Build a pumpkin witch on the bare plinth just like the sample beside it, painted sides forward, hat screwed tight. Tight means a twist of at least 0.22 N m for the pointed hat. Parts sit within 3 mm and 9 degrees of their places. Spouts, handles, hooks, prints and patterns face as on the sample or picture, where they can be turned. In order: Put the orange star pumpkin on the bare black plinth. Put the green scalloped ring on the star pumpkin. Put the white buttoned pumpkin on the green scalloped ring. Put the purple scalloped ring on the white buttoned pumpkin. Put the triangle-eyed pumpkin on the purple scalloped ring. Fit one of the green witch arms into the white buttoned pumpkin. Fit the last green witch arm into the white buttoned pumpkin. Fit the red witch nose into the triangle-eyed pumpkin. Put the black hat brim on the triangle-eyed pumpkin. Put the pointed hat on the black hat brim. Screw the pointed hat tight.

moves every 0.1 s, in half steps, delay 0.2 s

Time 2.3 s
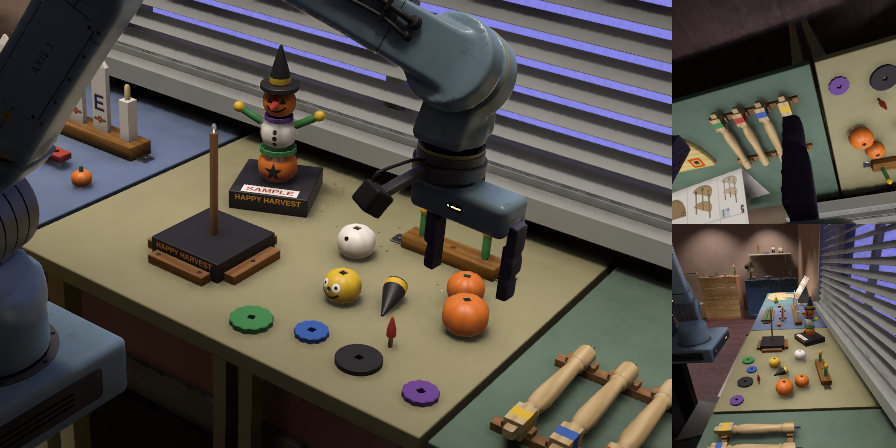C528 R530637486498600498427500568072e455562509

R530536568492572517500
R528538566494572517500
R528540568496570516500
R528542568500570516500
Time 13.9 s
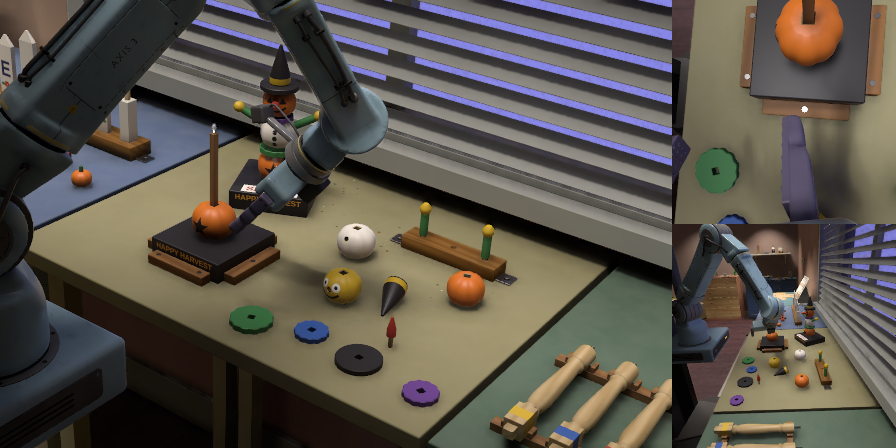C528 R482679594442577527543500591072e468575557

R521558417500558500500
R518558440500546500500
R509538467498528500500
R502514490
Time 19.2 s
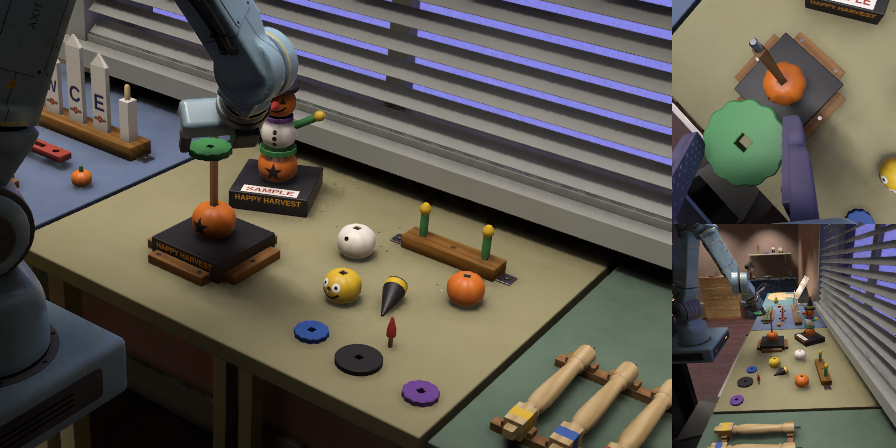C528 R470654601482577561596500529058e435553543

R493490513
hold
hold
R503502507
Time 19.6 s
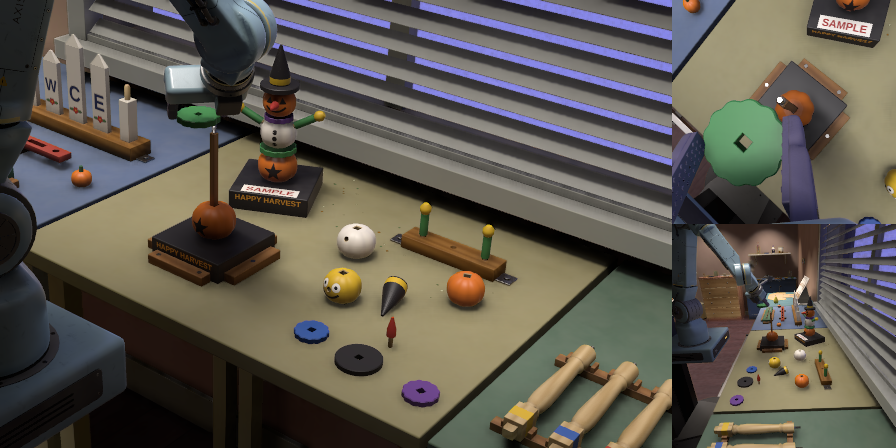C528 R466648607485577562597499524058e427551541

R507504516
R514506528500502500500
R519508533
R516510528
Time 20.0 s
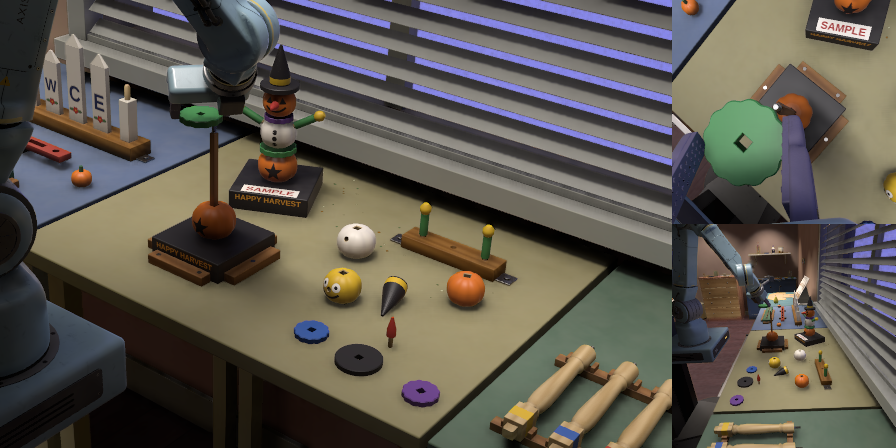C528 R467649610485577562597500524058e428551543

R512510519
R506512510
R503516505
R500520500
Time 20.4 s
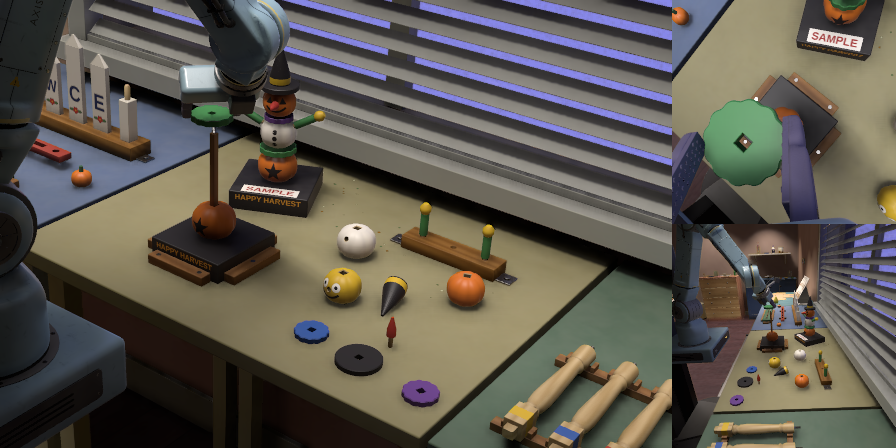C528 R470651615485577562597499524058e433553547

R500520500
R500518500
R500516500
R500514500498502502500
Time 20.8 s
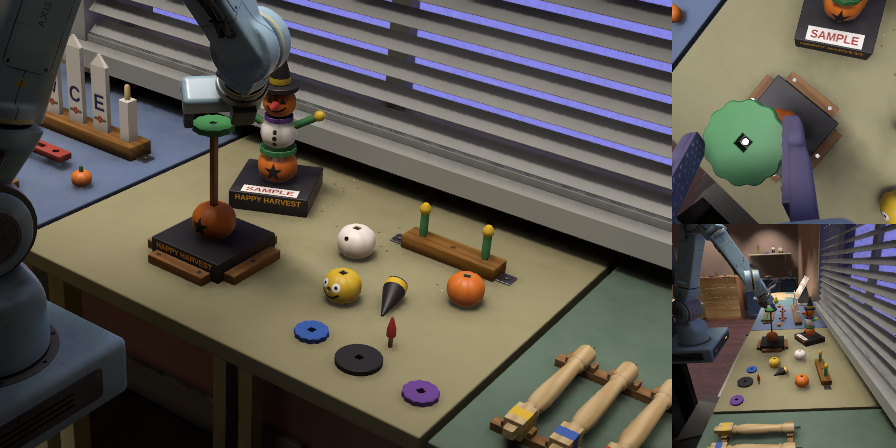C528 R471655615485577562597499524058e436555549

R500510500
R500504500500500500500
hold
hold
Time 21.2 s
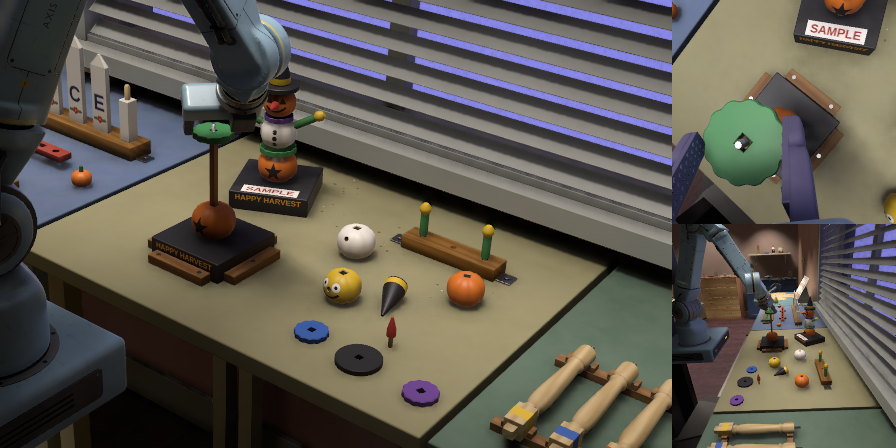C528 R471658615485577562597500523058e437556550

R498514500
R498530500
R500552500
R500566500
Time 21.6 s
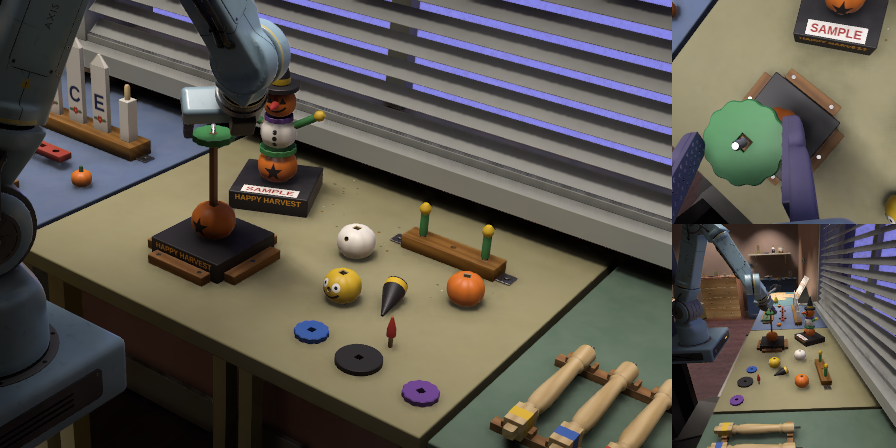C528 R470660615485577562597500523058e438556550

R500574500e560536524
R500572500
R500566498
R500558500
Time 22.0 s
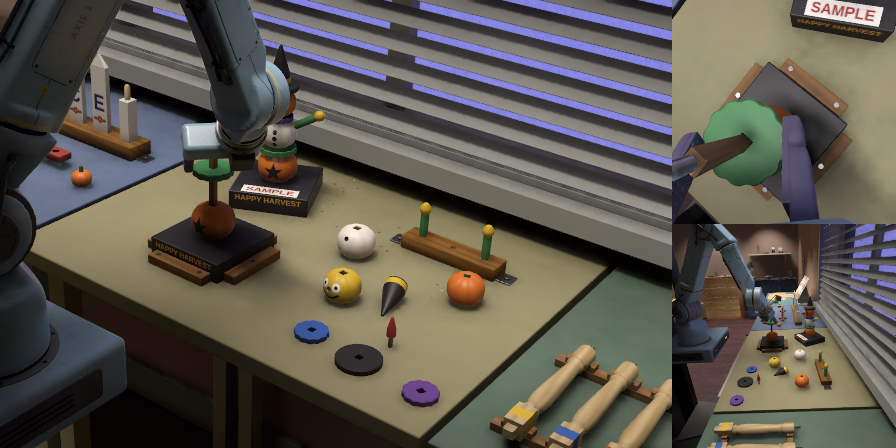C528 R470674615485577562597500523058e448562555

R500536500
R500518500500500500513
hold
R500502500
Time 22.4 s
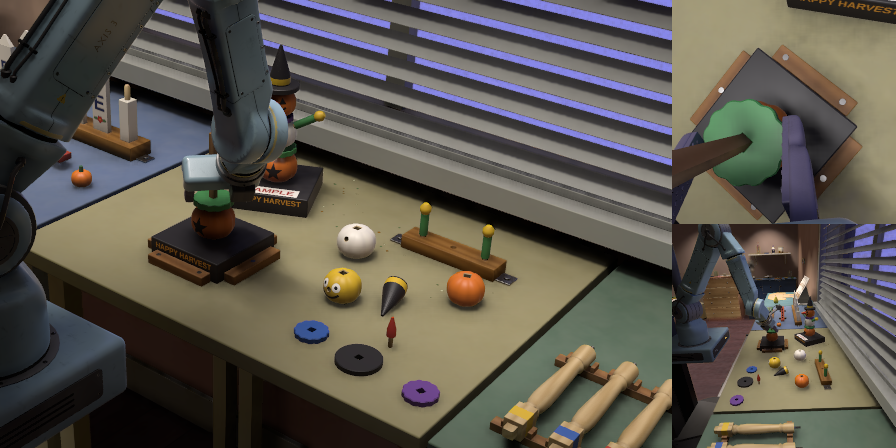C528 R470684615485577562597500523058e457569560

hold
hold
hold
R506492493
R511482486
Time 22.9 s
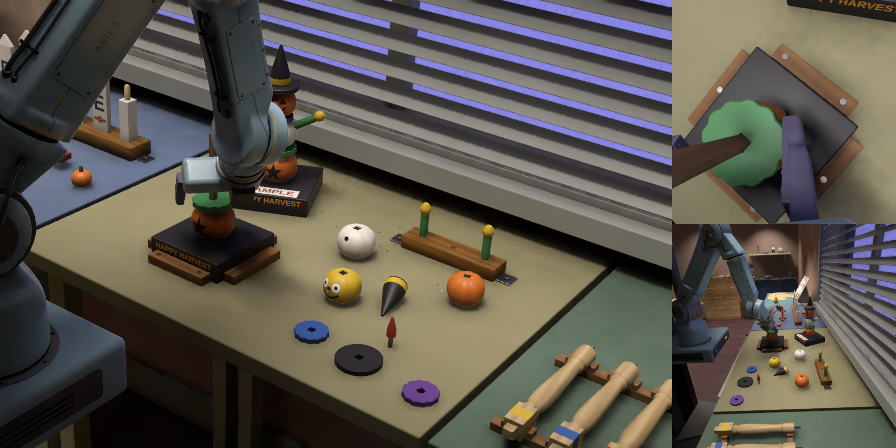C528 R470684615485577562597500523071e458569561

R519464471
R531454464500502500500
R563466475500508500500
R599488496500514500500
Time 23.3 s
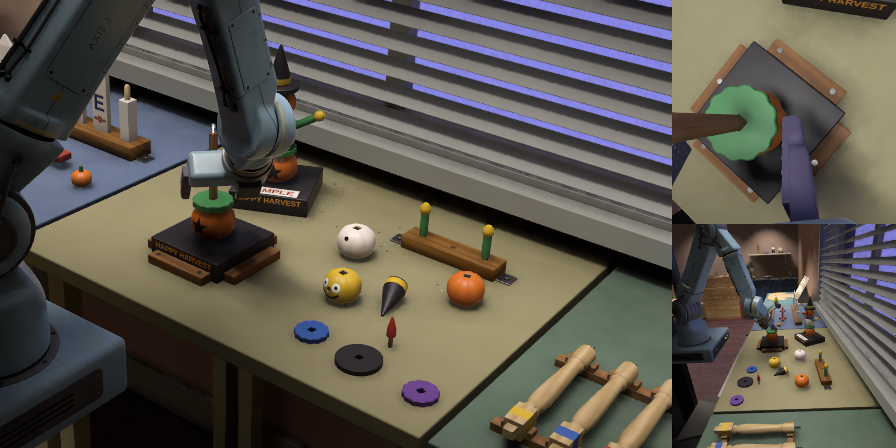C528 R473679611485577562597500523071e456567557

R614508513500516500500
R619516519500518500500
R616524524500518500500
R611530525500518500500
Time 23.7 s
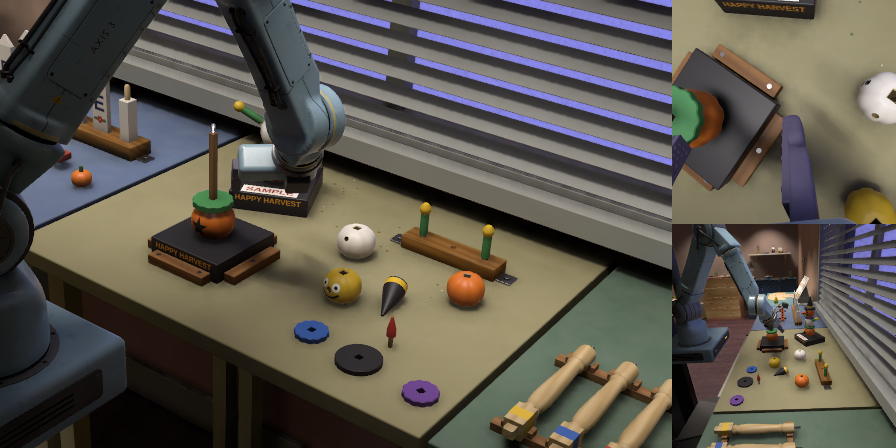C528 R494677611491577563599500513071e459568555

R605536524502518498500
R591538523502516498500
R568534515500512498500
R542526512500508500500
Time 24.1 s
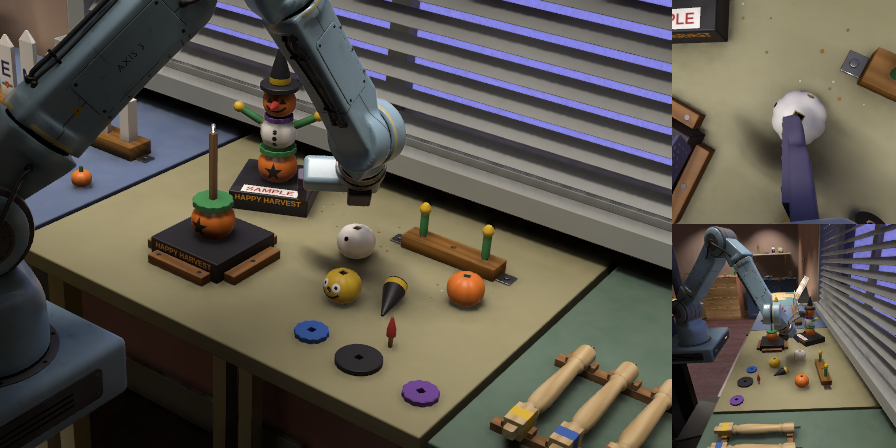C528 R520685616501577564600500499071e473582561

R520512504
R506504501
hold
hold
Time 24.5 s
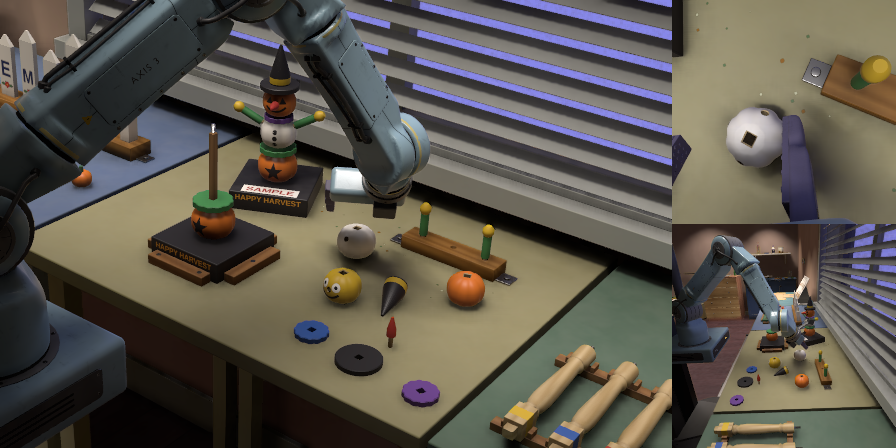C528 R526688617503577564600500495071e476586563

R498510502
R498520502
R498536500
R496548499
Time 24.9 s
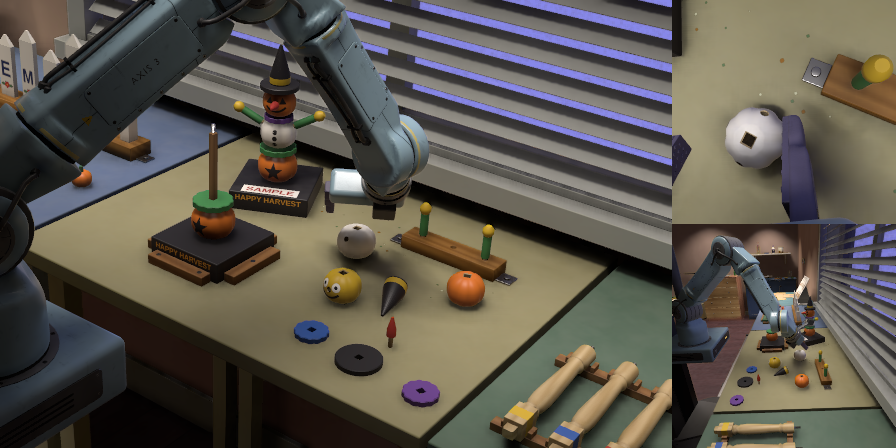C528 R525690617503577564600500495071e477588563

R496550499
R494544501500500500493
R494530501
R496518501
